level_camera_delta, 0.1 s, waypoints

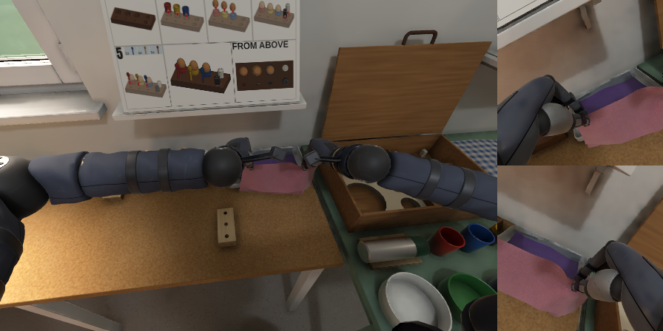R 164 453 436, -23 95 23, -4 -24 97, 0, tips 15 45 125, 16 58 127, 7 45 63, -10 43 56, -22 41 51. L 5 433 419, 24 93 26, 9 24 -97, 0, tips 16 -44 125, 17 -57 127, 6 -45 63, -10 -43 56, -22 -42 51. Base. Head -12 46. Camera 616, 0 72 69, 100 0 0

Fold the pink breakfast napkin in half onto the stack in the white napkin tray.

R505503488495502503500t503525490i505475489m500499500r500499500l500500500 L507495489495500503502t502474489i503526488m500500500r500500500l500500500 B500500500 E502500
